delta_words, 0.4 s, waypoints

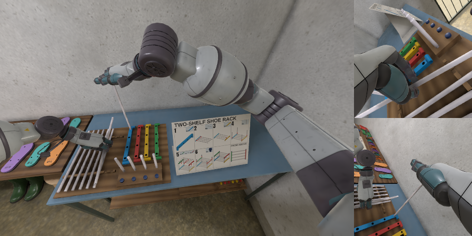R -192 262 391, -23 96 17, -76 -29 58, 33, tips 72 128 92, 37 174 124, 7 189 126. L -407 589 373, 0 97 23, -100 3 -9, 7, tips 21 -46 152, 30 -73 154, 6 -74 154. Base. Head -7 43. Camera 689, 0 69 73, 100 0 0

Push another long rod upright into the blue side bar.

R right 0 tipaway 0 open 1t500500500i500503495m500500500 L left 10 up 61 near 1 tipaway 25 cw 4 close 7t501487496i500510497m500504498 B500500500
